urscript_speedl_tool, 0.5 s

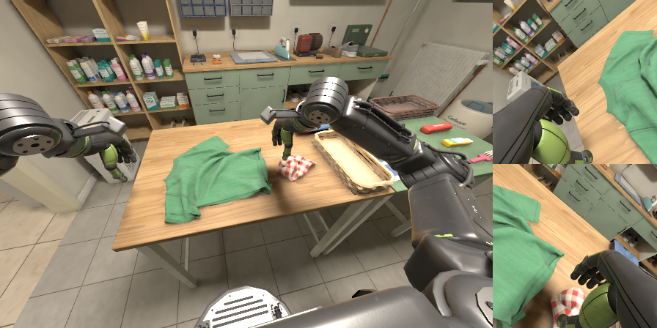R 107 328 394, 0 100 0, -21 0 98, 54, tips 15 12 124, 21 81 125, 4 81 125, -12 82 122, -28 84 110. L -317 315 301, 0 100 1, 21 1 -98, 54, tips 15 -12 125, 21 -82 126, 4 -82 126, -13 -82 122, -28 -84 110. Base. Head -12 45. Camera 471, 0 71 71, 100 0 0

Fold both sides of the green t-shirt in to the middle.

speedl(in_tool([0.057, -0.036, 0.054, 0.00, 0.00, 0.00]), a=5) # right
rq_move(130) # right
set_thumb([0.000, 0.010, -0.001]) # right
set_index([0.000, -0.009, 0.001]) # right
set_middle([0.000, -0.009, -0.001]) # right
set_ring([0.000, -0.010, 0.000]) # right
set_little([0.000, -0.010, 0.000]) # right
speedl(in_tool([0.062, 0.044, 0.070, 0.00, 0.00, 0.00]), a=5) # left
rq_move(131) # left
set_thumb([0.001, -0.005, -0.001]) # left
set_index([0.000, 0.006, -0.002]) # left
set_middle([0.000, 0.005, -0.001]) # left
set_ring([0.000, 0.004, 0.000]) # left
set_little([0.000, 0.004, 0.000]) # left
set_base([0.000, 0.000, 0.000])
set_head([0.00, 0.00])
